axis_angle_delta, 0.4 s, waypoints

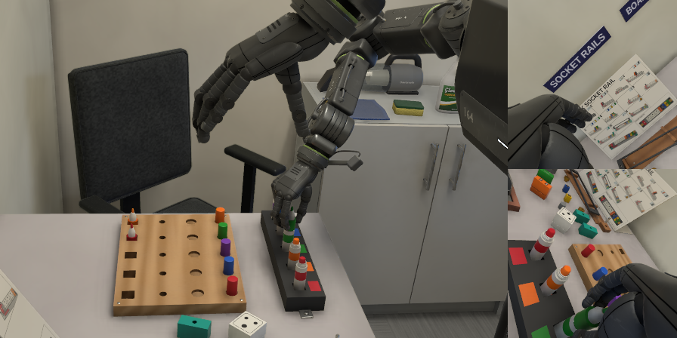R 362 -206 96, -2 -1 -100, 85 53 -2, 23, tips 13 21 104, 20 57 105, 6 57 105, -8 36 47, -18 35 43. L 528 265 487, 0 0 -100, -100 0 0, 81, tips 13 10 103, 18 -89 104, 3 -90 105, -11 -90 102, -24 -88 86. Base. Camera 621 836 720, -15 -89 -43, -99 13 7

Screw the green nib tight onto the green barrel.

right position: 0.3 -0.1 0.2; rotation: 0.02 -0.01 1.00 43.3; gripper: 2.7; thumb: 0.0 -0.1 0.0; index: 0.0 0.2 0.0; middle: 0.0 0.3 0.0; ring: 0.0 -0.2 0.6; little: 0.0 -0.2 0.4
left position: 0.1 0.0 0.0; rotation: -0.79 0.62 0.03 0.1
base: 0.0 0.0 0.0
